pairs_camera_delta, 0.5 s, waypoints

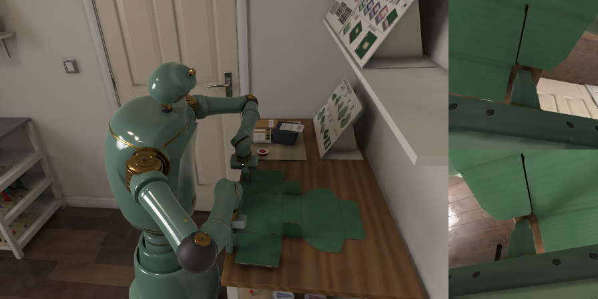R 18 331 1075, 3 95 32, 98 3 -19, 0. L 95 123 1416, 12 73 67, -98 -3 20, 0. Base. Camera 845, -7 -86 -51

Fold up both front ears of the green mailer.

R: position x=+3 y=-8 z=+12 rotation rx=-0.2 ry=-0.2 rz=+0.3 | L: position x=-2 y=+8 z=-11 rotation rx=+0.2 ry=-0.1 rz=+0.1 | base forward=+0 left=+0 turn_left=+0.0
